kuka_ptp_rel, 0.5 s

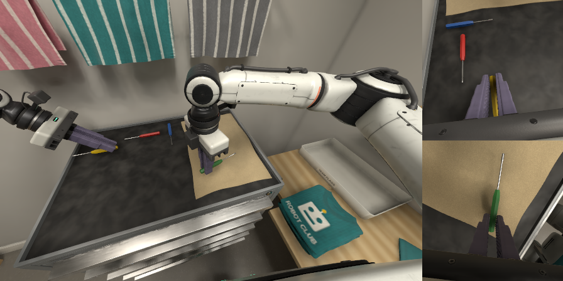R joints 93 20 -86 103 94 -94 149, 400 -31 1004, 0 0 -100, -91 -42 0, 13. L joints 66 59 -57 75 112 -84 -68, 534 292 1007, 9 -63 -77, -99 -16 1, 13. Torso joints 401. Base. Head -8 45. Camera 151 -11 1373, 70 -10 -71, -14 -99 0

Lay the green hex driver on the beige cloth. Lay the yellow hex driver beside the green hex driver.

R: PTP_REL {A1 -0.88, A2 1.84, A3 -0.57, A4 -0.01, A5 -0.93, A6 0.67, A7 9.66}
R: GRIP(10.1)
L: PTP_REL {A1 0.32, A2 0.46, A3 0.37, A4 0.81, A5 0.19, A6 -0.43, A7 0.41}
L: GRIP(10.1)
